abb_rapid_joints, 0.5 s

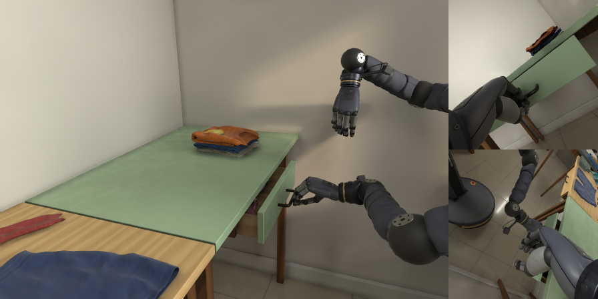R joints 84 55 -61 97 103 -101 -42, 484 -278 919, -2 -31 -95, 5 95 -31, 24, tips 15 27 125, 20 66 126, 4 67 126, -13 67 121, -27 69 109. L joints 56 -2 -90 76 -25 -78 95, 619 -127 712, 68 -1 -73, -73 2 -68, 0, tips 15 -41 122, 21 -51 125, 4 -45 123, -12 -51 122, -27 -53 109. Torso joints 516. Base. Camera 455 823 1201, 38 -87 -31, -92 -39 -4
T_ROB_R: MoveAbsJ [84.2,55.2,-60.6,97.1,103.3,-101.2,-41.6], vmax, fine, tool0;
T_ROB_R: g_MoveTo 24.2;
T_ROB_R: Set_thumb [14.8,27.5,124.8];
T_ROB_R: Set_index [20.5,66.3,125.6];
T_ROB_R: Set_middle [3.7,67.0,125.8];
T_ROB_R: Set_ring [-12.6,66.9,121.0];
T_ROB_R: Set_little [-27.1,68.6,108.7];
T_ROB_L: MoveAbsJ [55.9,-2.3,-90.4,75.6,-24.8,-78.0,95.0], vmax, fine, tool0;
T_ROB_L: g_MoveTo 0.0;
T_ROB_L: Set_thumb [15.3,-41.1,122.0];
T_ROB_L: Set_index [21.5,-51.1,125.4];
T_ROB_L: Set_middle [3.9,-44.6,122.8];
T_ROB_L: Set_ring [-12.3,-50.9,121.9];
T_ROB_L: Set_little [-27.4,-52.8,109.1];
Set_torso [515.7];
Set_base [0.0,0.0,0.0];

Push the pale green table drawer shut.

T_ROB_R: MoveAbsJ [84.1,55.1,-60.6,96.9,103.2,-101.2,-41.8], vmax, fine, tool0;
T_ROB_R: g_MoveTo 24.1;
T_ROB_R: Set_thumb [14.8,27.6,124.8];
T_ROB_R: Set_index [20.5,66.2,125.6];
T_ROB_R: Set_little [-27.2,68.1,108.9];
T_ROB_L: MoveAbsJ [57.9,-3.8,-89.9,68.4,-23.3,-72.3,96.5], vmax, fine, tool0;
T_ROB_L: Set_thumb [16.0,-42.4,121.5];
T_ROB_L: Set_index [21.6,-50.2,125.2];
T_ROB_L: Set_middle [3.0,-50.7,125.6];
T_ROB_L: Set_ring [-12.3,-51.5,121.9];
T_ROB_L: Set_little [-27.5,-53.6,109.1];
